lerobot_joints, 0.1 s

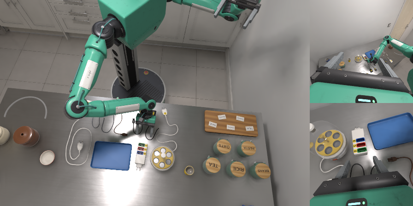R joints 77 63 -109 121 -146 90 127, 509 -417 86, 35 -54 -77, -84 -55 0, 72. L joints 88 19 -28 91 -81 85 -16, 569 19 686, 13 -91 -40, -99 -8 -15, 110. Torso joints 738. Camera 753 -627 1231, -26 32 -91, 74 68 2
{"right_j1.pos": 77.0, "right_j2.pos": 63.0, "right_j3.pos": -109.0, "right_j4.pos": 120.6, "right_j5.pos": -145.9, "right_j6.pos": 90.0, "right_j7.pos": 127.0, "right_grip.pos": 65, "left_j1.pos": 87.5, "left_j2.pos": 19.1, "left_j3.pos": -28.5, "left_j4.pos": 91.0, "left_j5.pos": -80.9, "left_j6.pos": 84.7, "left_j7.pos": -15.7, "left_grip.pos": 100, "t1.pos": 737.9}

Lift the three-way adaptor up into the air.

{"right_j1.pos": 75.6, "right_j2.pos": 62.4, "right_j3.pos": -109.3, "right_j4.pos": 119.1, "right_j5.pos": -147.1, "right_j6.pos": 88.5, "right_j7.pos": 127.5, "right_grip.pos": 65, "left_j1.pos": 87.6, "left_j2.pos": 19.1, "left_j3.pos": -28.5, "left_j4.pos": 91.0, "left_j5.pos": -80.9, "left_j6.pos": 84.7, "left_j7.pos": -15.7, "left_grip.pos": 100, "t1.pos": 738.0}
